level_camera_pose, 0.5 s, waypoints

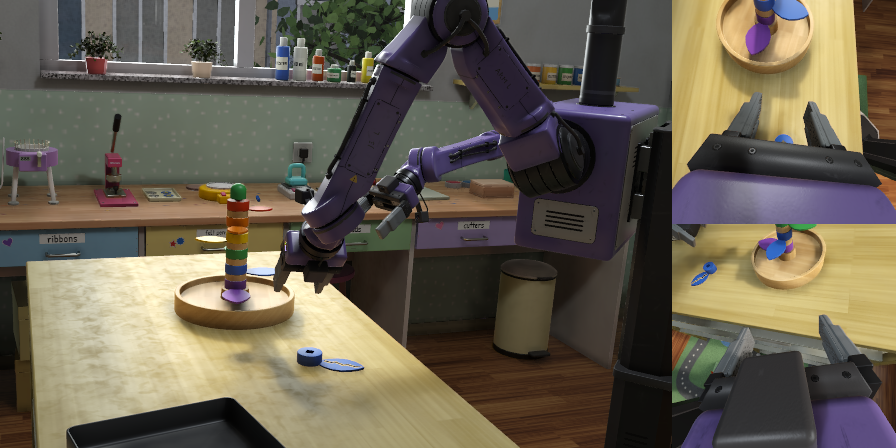R 86 404 1722, -62 57 -53, -65 0 76, 94. L -39 421 1348, -24 73 64, 96 7 28, 60. Camera 543, 1 23 97, 100 -6 0
R521601680438557447435500576094 L490605587476573564596507528060

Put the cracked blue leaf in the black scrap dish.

L498625574446558562576500565060
